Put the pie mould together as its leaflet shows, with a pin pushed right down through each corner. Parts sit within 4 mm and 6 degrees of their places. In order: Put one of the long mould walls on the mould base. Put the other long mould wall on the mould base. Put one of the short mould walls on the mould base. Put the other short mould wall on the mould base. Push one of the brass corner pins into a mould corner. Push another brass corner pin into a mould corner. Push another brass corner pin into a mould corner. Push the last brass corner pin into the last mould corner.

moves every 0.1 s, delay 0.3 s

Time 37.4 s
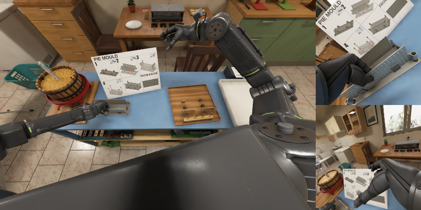C561 R506569369419556484480499598081t513490603i518589604m504590605r489581603l477584588e596578306 L414663335501600504504504400000t512467604i519458606m504457605r491464547l482465543e382574259 E484560

Rr500500496l500500493
R503500497500500499500t500502501i500495501m500497500r500500498l500501497 L500500499t501489496i499506498m500505498
R516504491501500496500t500508501i500489501m500492500 L500501499t500496499i500502500m500502500
R532510484502501492500t500511501i500486501m500488500r500500499l500501498 Lt500501500i500499500m500499500
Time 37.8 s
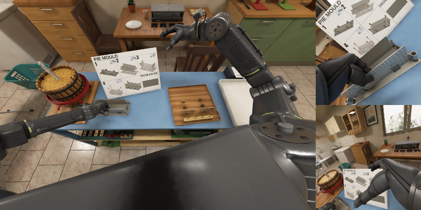C561 R506569369419556484480499598081t513489603i520589604m505590605r491534557l482532553e596578306 L414663335501600504504504400000t512467604i519458606m504457605r491464547l482465543e382574259 E484560

R547520478503501487500t500512501i500488500m500488500 L501501498t500501500m500498500
R554529474503501484500t500512500i500489500m500488500 L501499498t500501500i500497501m500498500
R558538473503501483500t500512500i500489500m500488500 L501487498t500502500i500494502m500497500
R558544472503501482500t500512500i500489500m500488500 L500473498t500505500i500492500m500494500r500501501l500501501
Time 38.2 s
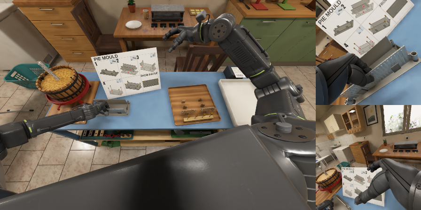C561 R511571366421560485480499598072t513496604i520579606m505583605r491534555l482533550e601576302 L414663335501600504504504400000t512469604i520458606m504457606r491464547l482465543e382574259 E484560

R557549472503501481500t500512500i500490500m500488500 L499459499503500500500t501511500i499485499m500489500
R555553472503501481500t500510500i500495500m500495500e512418470 L497451500507499501500t501514500i500484499m501486500r500502505l500502504e487477486
R554555474502501481500t500503500i500497500m500495500 L495443502513499501500t501509500i500487499m501489500r500501504e485480477
R553557475502502481500t500503500m500497500 L492435503519499501500t500504500i501494500l500500504e484482469
